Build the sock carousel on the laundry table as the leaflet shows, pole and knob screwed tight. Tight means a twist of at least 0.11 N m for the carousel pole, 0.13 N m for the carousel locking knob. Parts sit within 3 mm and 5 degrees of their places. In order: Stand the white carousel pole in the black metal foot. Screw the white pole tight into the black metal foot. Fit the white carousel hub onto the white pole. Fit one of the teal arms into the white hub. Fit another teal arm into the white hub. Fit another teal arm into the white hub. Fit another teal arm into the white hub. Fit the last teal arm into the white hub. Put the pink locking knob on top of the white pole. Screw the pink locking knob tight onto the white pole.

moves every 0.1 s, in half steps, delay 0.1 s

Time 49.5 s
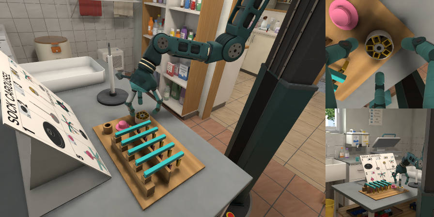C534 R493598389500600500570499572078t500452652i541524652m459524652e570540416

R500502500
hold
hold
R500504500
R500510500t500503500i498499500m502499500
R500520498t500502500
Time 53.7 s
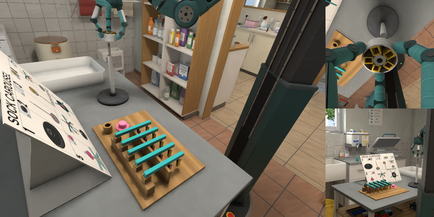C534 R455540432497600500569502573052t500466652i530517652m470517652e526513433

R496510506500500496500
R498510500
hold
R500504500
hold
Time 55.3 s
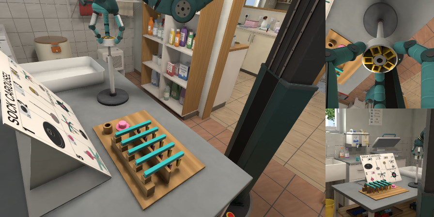C534 R454547433500600499569501573052t500466652i530517652m470517652e526513433

R500508500i485493495m515493495
Ri485493495m515493495
R500502500i485493495m515493495
Ri485493495m515493495
Ri485493495m515493495
Ri485493495m515493495
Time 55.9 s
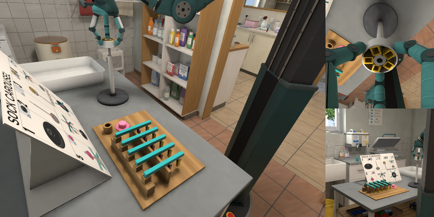C534 R454548433500600499569501573052t500466652i530517652m470517652e526514433

R500506500i485493495m515493495
R500514500i485493495m515493495
R500526500i485494495m515493495
R500534500i485494495m515493495
R500536500i485494495m515493495
R500530500i485494495m515493495
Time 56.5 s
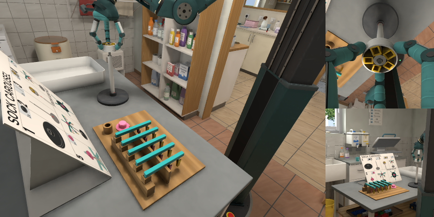C534 R454554433500600499569501573052t500466652i530517652m470518652e528515433

R500518500i485494495m515493495
R500508500i485494495m515493495
R500502500498500500500i485494495m515493495
Ri485494495m515493495
Ri485494495m515493495
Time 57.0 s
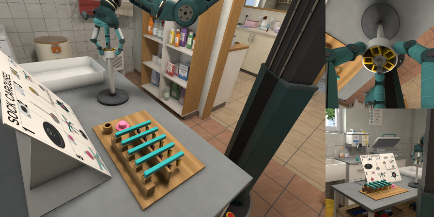C534 R454558433500600498569501573052t500466652i530517652m470518652e528516433

Ri485494496m515493496
Rt500508498i489495497m511495497
Rt500503499i496498499m504498499
Rt500499500i501500500m499500500
Rt500499500
Rt500498500i501501500m499501500
Rt500498500i502501500m498501500
Rt500495500i505503500m496502500
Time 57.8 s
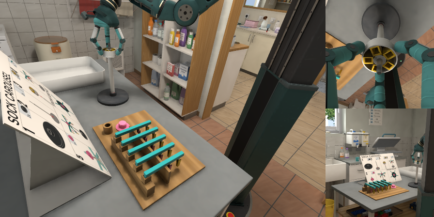C534 R454558433500600498569501573057t500463652i532518652m467519652e528516433

Rm496502500
hold
hold
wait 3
R500494500
R500488500
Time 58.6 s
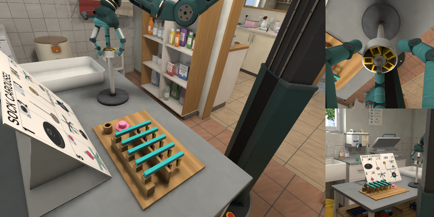C534 R454557433500600498569501573066t500459652i536521652m464521652e528516433

R500476500
R500464498
R502454496500500502500
R504450490500500504500t500502500i498499500m502499500
R507460474502498510500t500508500i493496500m507496500
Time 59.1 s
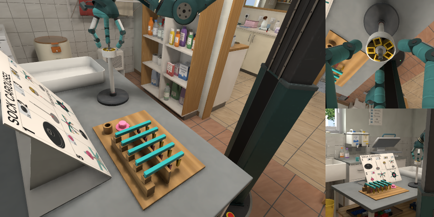C534 R454547432499600498569503573066t500459652i536521652m464521652e527515433

R511474458501494518500t500511500i490494500m510494500
R520494437499492526500t500511500i490494500m510494500
R526512419499490532500t500511500i490494500m510494500
R529528407499488532500t500502499i497498499m503498499
R531538401499488528500t500506498i492495497m508495497
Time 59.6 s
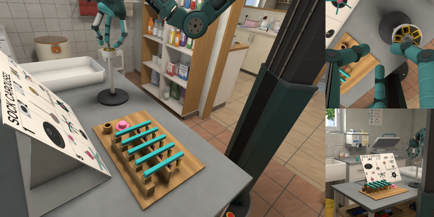C534 R459547413474597497560519578036t500474652i523513652m477513652e541528424

R533544401497488520500t500502500i497498500m503498500
R535548401496488510500t500502500i497498500m503498500
R535552401496488504500t500505499i494496498m506496498
R535556403496486498500t500499501i501500501m499500501
R537558405498486492500t500502500i497498499m503498499
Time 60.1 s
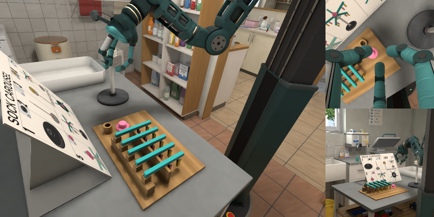C534 R467559388465593492549526583024t500479651i517510650m483510650e555535416

R537560405502488486500t500498501i503502502m497502502
R537564409507488478500t500499501
R537566413509488474500
R534566423511490472500
R528564435511492472500
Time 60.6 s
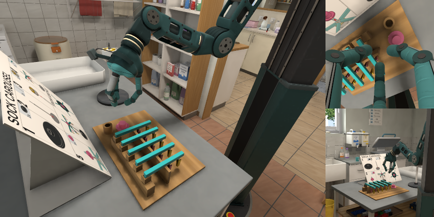C534 R479578361487599495543510590029t500477653i519511652m480511652e554534405

R522552451509494478500
R517540467504496486500
R509526482502498492500
R502514494
R500506500
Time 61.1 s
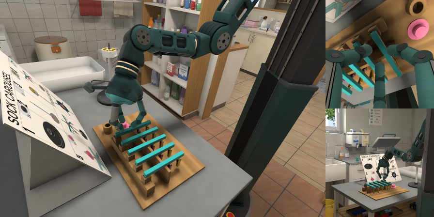C534 R483588353500600500540500592029t500477653i520511652m480511652e549530399

hold
hold
hold
R500504500
R500508500
R500516500500498498500
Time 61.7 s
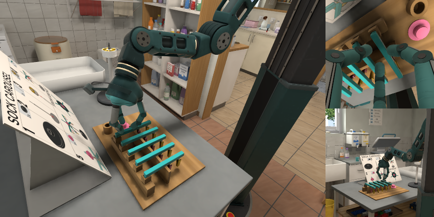C534 R483590353499600500540500592029t500477653i520511652m480511652e549530400

R500522500
R500524500
R500522500t500503500i498499500m502499500
R500516500t500506500i496498500m504498500
R500510500i496497500
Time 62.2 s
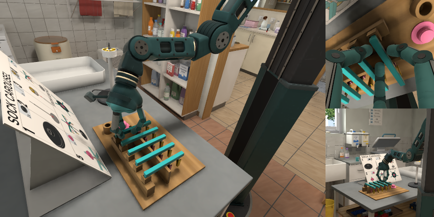C534 R483595353500600500539500592025t500479653i518510653m482511652e548529399

Rt500506500i496497500m504498500
Rt500505500i495497500m504498500
Rt500501500i499500500m504497500
Rm505497499
Rm505497499
Rm505497499
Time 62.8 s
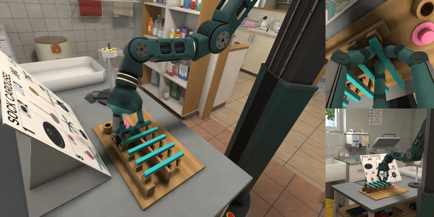C534 R483596353500600500539500592017t500483653i516509653m487508653e548529399

Rt500502499i497498499m502499499
Rt500505498i493496497m505497497
Rt500508497i489494495m508495495
hold
hold
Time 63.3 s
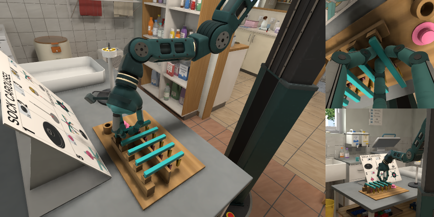C534 R483596353500600500539500592012t500487652i516509653m489506652e548529399

R500494500
R500486500
R500476502
R500464506500500502500
R501448518498500506500
